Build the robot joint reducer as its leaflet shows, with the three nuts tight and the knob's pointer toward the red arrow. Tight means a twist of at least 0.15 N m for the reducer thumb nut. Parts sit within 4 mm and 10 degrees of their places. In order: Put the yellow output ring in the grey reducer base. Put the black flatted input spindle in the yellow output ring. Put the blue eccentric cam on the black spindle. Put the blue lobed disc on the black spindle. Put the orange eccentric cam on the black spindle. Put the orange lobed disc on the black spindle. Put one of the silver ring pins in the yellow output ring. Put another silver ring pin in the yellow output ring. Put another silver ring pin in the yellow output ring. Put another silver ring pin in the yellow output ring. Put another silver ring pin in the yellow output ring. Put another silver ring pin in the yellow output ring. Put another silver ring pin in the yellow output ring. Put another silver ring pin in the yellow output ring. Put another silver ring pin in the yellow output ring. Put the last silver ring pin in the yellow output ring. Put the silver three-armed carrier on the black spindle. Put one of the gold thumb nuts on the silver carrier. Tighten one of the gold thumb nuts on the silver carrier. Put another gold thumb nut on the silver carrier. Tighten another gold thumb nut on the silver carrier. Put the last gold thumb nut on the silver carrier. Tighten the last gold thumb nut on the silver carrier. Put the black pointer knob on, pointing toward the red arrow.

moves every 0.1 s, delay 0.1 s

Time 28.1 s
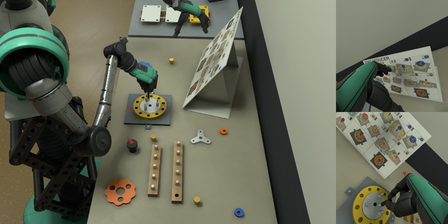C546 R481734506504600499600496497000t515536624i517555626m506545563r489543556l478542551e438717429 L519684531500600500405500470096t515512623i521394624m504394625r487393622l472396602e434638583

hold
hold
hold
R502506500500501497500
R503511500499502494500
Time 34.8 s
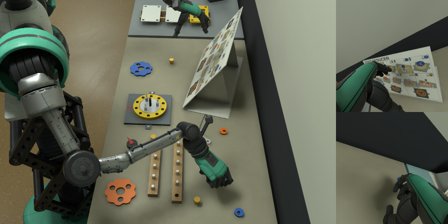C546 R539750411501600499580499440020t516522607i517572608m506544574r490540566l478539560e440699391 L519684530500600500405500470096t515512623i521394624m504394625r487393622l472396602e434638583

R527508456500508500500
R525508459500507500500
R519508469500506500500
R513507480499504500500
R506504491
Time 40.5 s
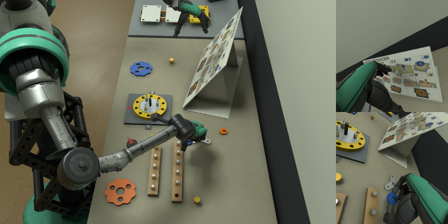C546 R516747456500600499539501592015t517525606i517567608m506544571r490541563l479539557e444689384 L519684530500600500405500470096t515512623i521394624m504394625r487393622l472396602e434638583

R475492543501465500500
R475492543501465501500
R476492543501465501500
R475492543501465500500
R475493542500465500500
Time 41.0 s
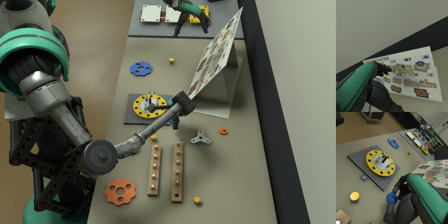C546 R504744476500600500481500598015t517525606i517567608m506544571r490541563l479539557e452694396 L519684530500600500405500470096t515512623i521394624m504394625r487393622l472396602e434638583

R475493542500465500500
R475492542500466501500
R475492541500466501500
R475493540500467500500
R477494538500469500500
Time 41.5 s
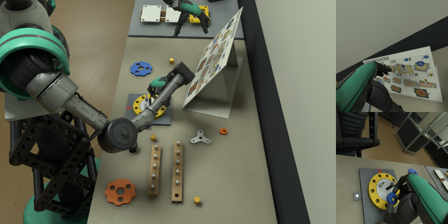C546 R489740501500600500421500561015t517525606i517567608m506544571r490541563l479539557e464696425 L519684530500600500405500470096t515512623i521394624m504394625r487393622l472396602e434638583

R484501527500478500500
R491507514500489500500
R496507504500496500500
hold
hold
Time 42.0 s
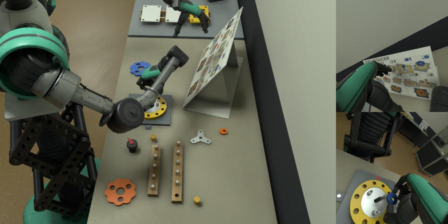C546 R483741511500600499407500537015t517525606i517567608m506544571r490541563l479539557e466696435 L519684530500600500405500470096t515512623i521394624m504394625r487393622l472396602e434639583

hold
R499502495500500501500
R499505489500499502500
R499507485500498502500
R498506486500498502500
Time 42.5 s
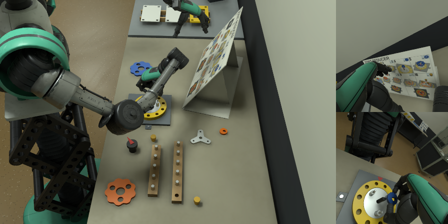C546 R482743508498600500407498536015t517525606i517567608m506544571r490541563l479539557e465696433 L519684530500600500405500470096t515512623i521394624m504394625r487393622l472396602e434639583

R498505493
R499504499
R499504503
R498504503
R499503501
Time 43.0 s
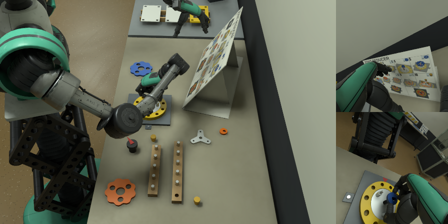C546 R482745506497600500406497535015t517525606i517567608m506544571r490541563l479539557e464697432 L519684530500600500405500470096t515512623i521394624m504394625r487393622l472396602e434639583

hold
hold
R500500500
hold
hold
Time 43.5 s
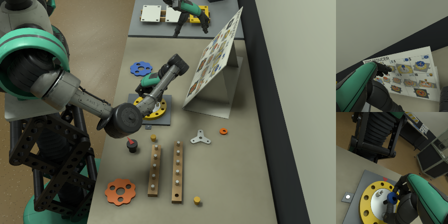C546 R482746506497600500406497535015t517525606i517567608m506544571r490541563l479539557e464697432 L519684530500600500405500470096t515512623i521394624m504394625r487393622l472396602e434639583

R500494503
R501489506500501499500
R502489511500502498500
R503492514500502497500
R502495510
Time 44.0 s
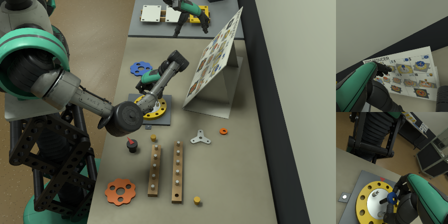C546 R482743510498600500407499536015t517525606i517567608m506544571r490541563l479539557e465696435 L519684530500600500405500470096t515512623i521394624m504394625r487393622l472396602e434639583

hold
hold
hold
R499502494503501500500
R498505488507501500500
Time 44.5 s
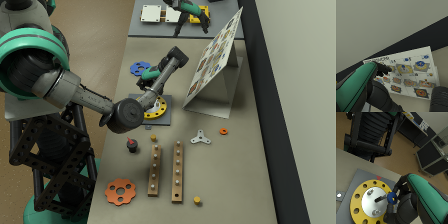C546 R483742511500600499407500537015t517525606i517567608m506544571r490541563l479539557e466696436 L519684530500600500405500470096t515512623i521394624m504394625r487393622l472396602e434639583

R498507485508501500500
R498507487507501501500
R499506493504501501500
R499505499
R499504502500500500500
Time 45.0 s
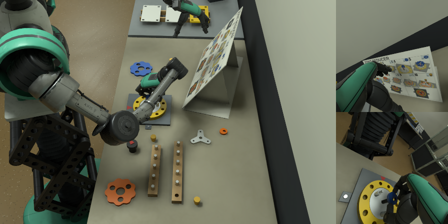C546 R482745506499599511408495539015t517525606i517567608m506544571r490541563l479539557e462699426 L519684530500600500405500470096t515512623i521394624m504394625r487393622l472396602e434639583

R499504503
hold
R499501500
hold
hold
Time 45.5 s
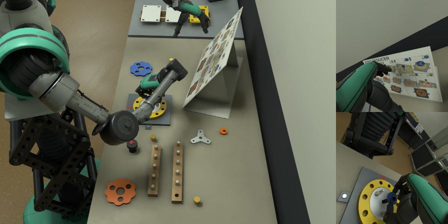C546 R482747507499599511408495539015t517525606i517567608m506544571r490541563l479539557e462700427 L519684530500600500405500470096t515512623i521394624m504394625r487393622l472396602e434639583

R500500500
hold
R500501500
R500505500
R499509500
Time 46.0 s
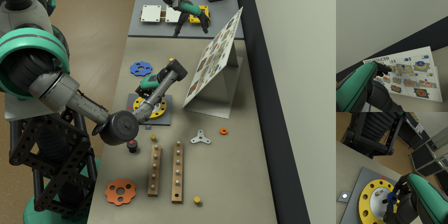C546 R482747507499599511408495539015t517525606i517567608m506544571r490541563l479539557e462700427 L519684530500600500405500470096t515512623i521394624m504394625r487393622l472396602e434639583

R499511500
R500510500
R500506500i500499500
R499504500t500499500i500501500
Rt500498500i500502500
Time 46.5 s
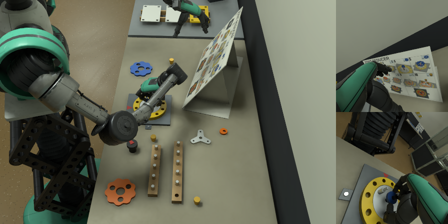C546 R482751507500599511408495539015t518525606i517567608m506544569r490541563l479539557e461701428 L519684530500600500405500470096t515512623i521394624m504394625r487393622l472396602e434638583

Rt499497500i500503500
Rt499497500i500503500
Rt499497501
Rt498497501m500500502
hold
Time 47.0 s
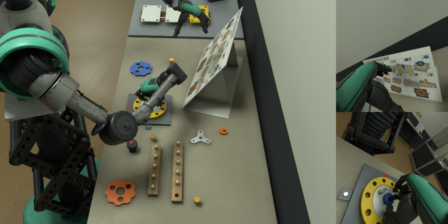C546 R482751507500599511408495539020t518522606i517571608m506544569r490541563l479539557e461701428 L519684530500600500405500470096t515512623i521394624m504394625r487393622l472396602e434639583

Rm500500503
R500502499
R500496499t497498501
R499489499
R500484500t499499500
R500483500t500501500m500500499
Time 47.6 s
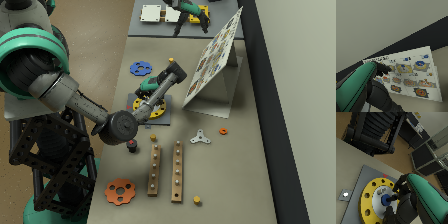C546 R481748507499599511408495539023t516519607i517571608m506544572r490541563l479539557e461700427 L519684530500600500405500470096t515512623i521394624m504394625r487393622l472396602e434639583

R500489500i500501500
Rt501502500m500500501r500500502l500500501
Rm500500502l500500502
hold
Rm500500502r500500502
Rm500500501l500500501 Li499500500m500507500r500502500
Li497500500m500533494r500520501l501508504
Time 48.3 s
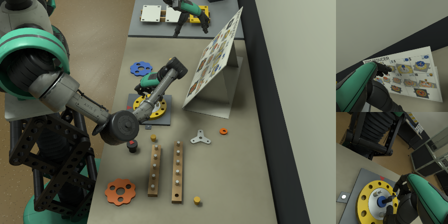C546 R482745507499599511408495539021t516522607i517572608m506544574r490541565l479539559e462699427 L519684530500600500405500470096t515512623i521394624m504394625r487393622l472396602e434639583

Li495500500m501555473r501552487l503537506
Li495500500m502551457r502562457l507561486
Lm502528461r502542447l506553460
Lr502514461l505527456
Lm500503492r501501487l501504474
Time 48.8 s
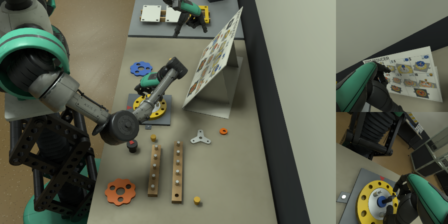C546 R482745507499599511408495539021t516522607i517572608m506544574r490541566l478539559e462699427 L519684530500600500405500470072t515512623i515395624m506456582r490460575l479461579e434638583

Lm500500494r500500498l500500491
Lr500500498
L498501501t500496501i500509502r500500497l500500496
L494505504t500491502i500515502
L488511509500501500500t500489501i500516497
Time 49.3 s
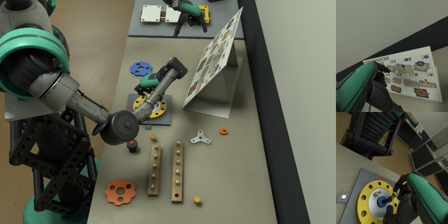C546 R482745507499599511408495539021t516522607i517572608m506544574r490541566l478539559e462699427 L519685530500600500405500470070t515511623i515397624m506456574r490460568l479461562e434639583

L479522515500502500500t500488500i500512493
L472532520500502500500t500490496i500510485
L469536523500503500500t500490490i501510486e474512528
L468538523500503500500t500488483i501509490
L468538522500503500500t501490486i501503496
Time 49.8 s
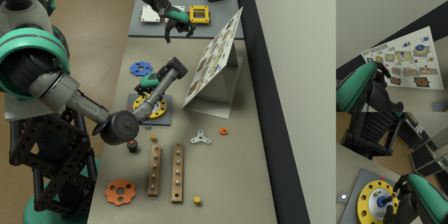C546 R482745507499599511408495539021t516522607i517572608m506544574r490541566l478539559e462699427 L506699540500600500403500474037t516491618i516422610m506456574r490460566l479461560e421645597

L468539522500503500500t500493492i500503499
L469537522500503500500t500497497i500501500
L469538522500503501500t500498499
L469538522500503501500t500497499i501504499m500500499r500499499l500500499e469511515
L468538523500502500500t500498500i500501500m500501500l500499500e466511514
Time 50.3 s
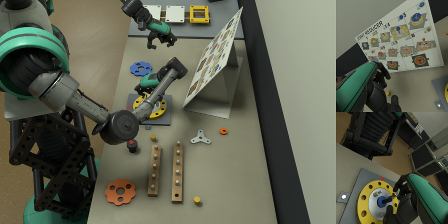C546 R482745507499599511408495539021t516522607i517572608m506544574r490541566l478539559e462699427 L488720552500600500402500479026t516482607i516426608m506456574r490460566l479461560e404654608

L468537523500502500500t500500499i500499500e465512512
L468537522500503500500t501500500m500500501e467509509
L468539522500503500500i500499500r500500501
L469538522500503500500t500499500l500501500
L470537522500503500500
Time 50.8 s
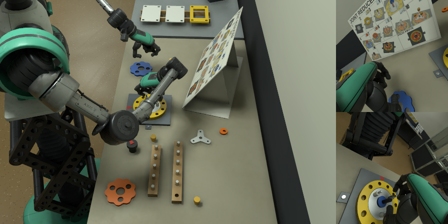C546 R482745507499599511408495539021t516522607i517572608m506544574r490541566l478539559e462699427 L471741564500600500401500484024t517481606i517426607m506456575r490459566l478460560e386659613

L472534520500502500500
L479527515500501500500
L487519509500501500500
L494509504
hold
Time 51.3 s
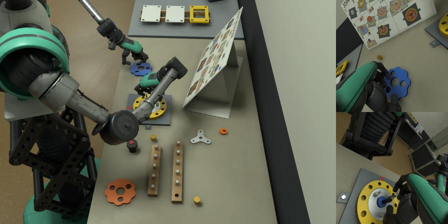C546 R481745507499599511408495539021t516522607i517572608m506544574r490541566l478539559e462699427 L460755572500600500401500488024t517480606i517426607m506456575r490459566l478461560e378661613

hold
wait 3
L501499500
hold
hold
hold
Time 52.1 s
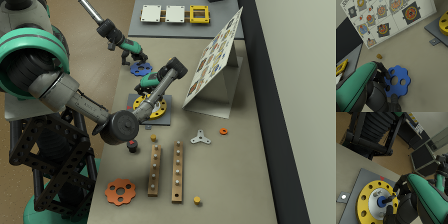C546 R482745507499599511408495539021t516522607i517572608m506544574r490541566l478539559e462699427 L460755572500600500401500488024t517480606i517426607m506456575r490459566l478461560e378661613

L499507499
L497513499500500501500
L497515499
L498515500t500499500i500503500
L499513500t500496500i500505500
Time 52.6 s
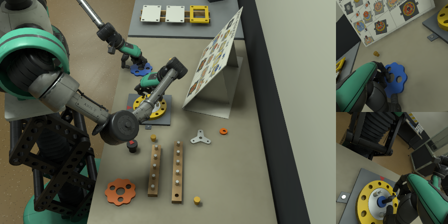C546 R482745507499599511408495539021t516522607i517572608m506544574r490541566l478539559e462699427 L459761571499600500401499488023t516480606i517427607m506456575r490459566l478461560e380664612

L499511500
L500506500t501496500i501505500
L499503499i500499500
Lt500502501i500500501
Lt500496499i500505499m500500498r500500498l501499499
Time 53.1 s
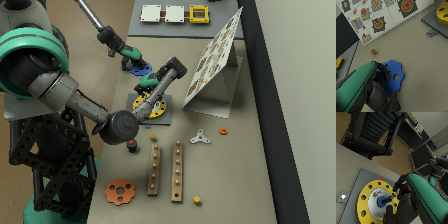C546 R481745507499599511408495539021t516522607i517572608m506544574r490541566l478539559e462699427 L459764571500600500401500488017t517476606i517431607m506456575r490459566l478461560e381665612

Lt501490497i502512496m500500497r500500497l501500497
Lt502484495i503516493m500500497
Lm500500497r500500497l501500497
Lt502483494i503517493m500500497r500500497l501499497
Lm500500497r500500497
Lm500500497r500500497l500500498
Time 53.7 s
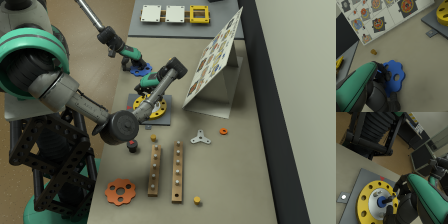C546 R481745507499599511408495539021t516522607i517572608m506544574r490541566l478539559e462699427 L459764571499600500401499488016t516475606i517432607m506456570r490460562l479460555e381665612

Lm500500497r500500497l500500498
hold
Lt502483493m500500497r500499497l500499498
L499501500
L499500500e502498500
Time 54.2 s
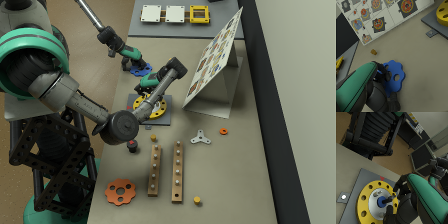C546 R481745507499599511408495539021t516522607i517572608m506544574r490541566l478539559e462699427 L459764571499600500401499488016t516475606i517432607m506456565r491459558l479460552e381665612

L500498500m500499498r499499499l500499499e502497500
L500497500
L500494500
L499492500
L500490500
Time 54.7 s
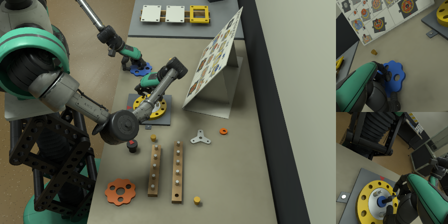C546 R482745507499599511408495539021t516522607i517572608m506544574r490541566l478539559e462699427 L459762571499600500401499488016t517475607i517432608m506455563r490458556l478459551e381663612

L500490500
hold
L500497500
hold
hold
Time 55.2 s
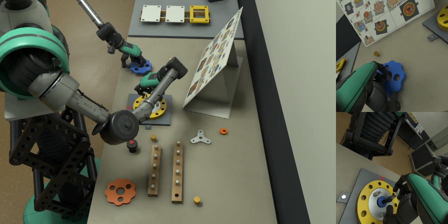C546 R482745507499599511408495539021t516522607i517572608m506544574r490541566l478539559e462699427 L459759571499600500401499488016t517475607i517432608m506455563r490458556l478459551e380662613

R501494495 L500495499
R504488488 L500492498
R509486473 L501491492
R512487460e501490469 L503491483
R515487452 L507490470
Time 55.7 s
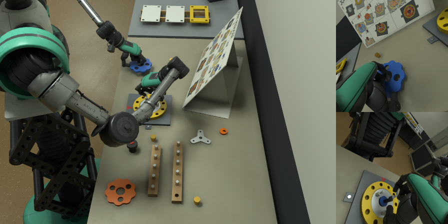C546 R484740499500599511408496539021t516522607i517572608m506544574r490541566l478539559e462696418 L459756569499600500401499488016t517475607i517432608m506455563r490458556l478459551e380662613

R516487451 L510488460e529506495
R516488451 L511487454e536508492
R515489454 L511487452e539509489
R511491464 L511487451e541510486
R508493475 L511486451e541510482
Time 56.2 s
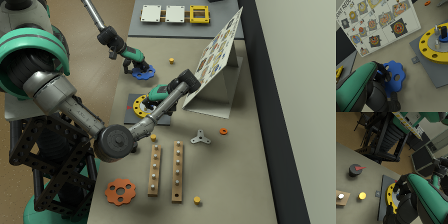C546 R492733473500599511408496539021t516522607i517572608m506544574r490541566l478539559e460690402 L464750547499600500401499487016t517475607i517432608m506455563r490458556l478459551e399667608

R504497487 L511487452e541510479
L511487452e541509475
L511488452500501499500e540509471
L512488451e537509468
L511490452e534509466
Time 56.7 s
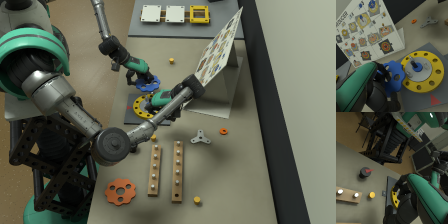C546 R494732469500599511408496538021t516522607i517572608m506544574r490541566l478539559e460689400 L470744523500600500401500488016t517475607i517432608m506455563r490458556l478459551e417671597

L510492456e529508467
L506500470e519508476
L503507485e508507487
L501507496e502505495
Le500501499
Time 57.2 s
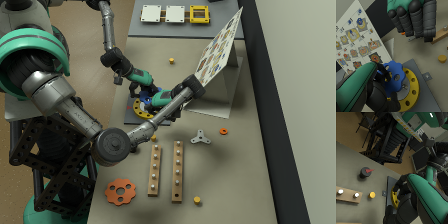C546 R494732468500599511408495538021t516522607i517572608m506544574r490541566l478539559e460689400 L475743504500600501401500488016t517475607i517432608m506455563r490458556l478459551e430675583

L499500501
hold
hold
hold
L495502503498500499500
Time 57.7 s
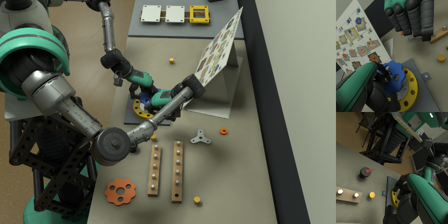C546 R493732469500599511408496538021t516522607i517572608m506544574r490541566l478539559e460689400 L475744504500600500401500488016t517475607i517432608m506455563r490458556l478459551e430676583

L491505505497501499500
L492507503498501499500
L496507501t501487495i503513494r500499499
Lt500495498i501505498r500499500
L500501500t500499500i500501500r500501500
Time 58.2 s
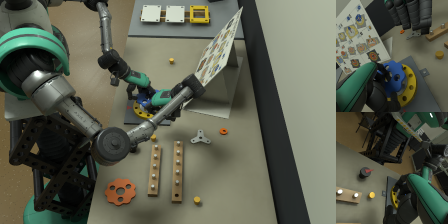C546 R493732469500599511408496538021t516522607i517572608m506544574r490541566l478539559e460689400 L472746506501600498401501489016t517475607i517432608m506455563r490458556l478459551e427677585

Lr500501500
L500499500i500501500
L500495500i499499500m500501505r500500503l500500503
L500490500m500502507r500501504l500501503
L500488500i500499500m500502508r500501507l501502506
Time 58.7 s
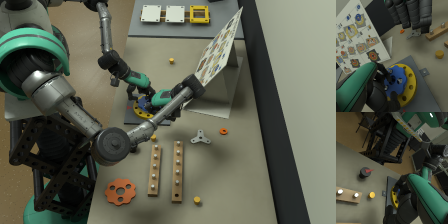C546 R493732469500599511408496538021t516522607i517572608m506544574r490541566l478539559e460689400 L472745505502600497401501489015t517474607i517433608m506456565r490459558l478459552e427677585

L500489500m500500506l500501503
L499493500m500499504r500500504l500500503
Lr500500502l500500502
Lr500500502
Lm500500501
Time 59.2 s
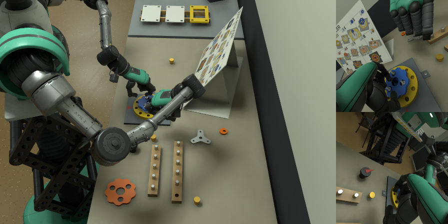C546 R493732469500599511408496538021t516522607i517572608m506544574r490541566l478539559e460689400 L472742506502600498401501489015t517474607i517432608m506456573r490460565l478460558e427676586

L501500501t500498500i500502500r500500501l501501502
L505501508500502500500t500497499i500503499l501500501e498493506
L509504516501504500500t500498500i500502500
L514511527501507501500t500497499i500503499
L517517534501509501500t501500500i500500501
L515518530501508500500
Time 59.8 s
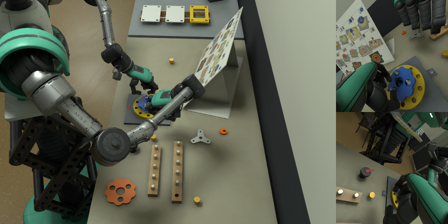C546 R493732469500599511408495538021t516522607i517572608m506544574r490541566l478539559e460689400 L476744512501600499400501495011t517471606i517435608m506457574r490460566l479461559e424673590

L511516520501506500500t500501500i500499500
L505510510
hold
L500500500
hold
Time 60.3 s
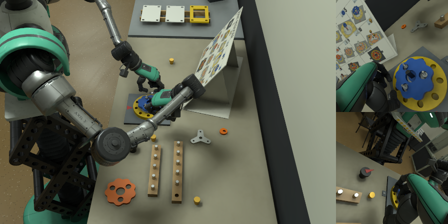C546 R493732469500599511408496538021t516522607i517572608m506544574r490541566l478539559e460689400 L480751522500600500400500504011t517471606i518434608m506456574r490460566l479461559e420672595

L500501500
L499506500
L498512499e502503497
L499512499
L500508498
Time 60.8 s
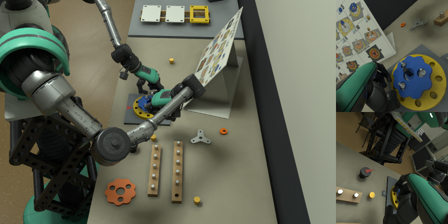C546 R493732469500599511408496538021t516522607i517572608m506544574r490541566l478539559e460689400 L480755521500600500400500504011t517471606i518434608m506456574r490460566l479461559e420673594

L499505496
L499502495
L500500495
L500499495
L500499496
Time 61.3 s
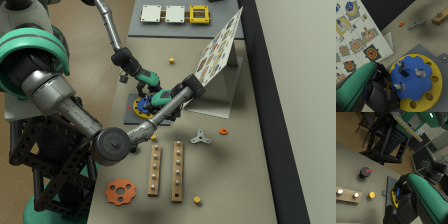C546 R493732469500599511408496538021t516522607i517572608m506544574r490541566l478539559e460689400 L480756519500600500400500504011t517472606i518434608m506456574r490460566l479461559e421675592

L499499498
L499496501
L500492504i500501500
L500487504
L500484502
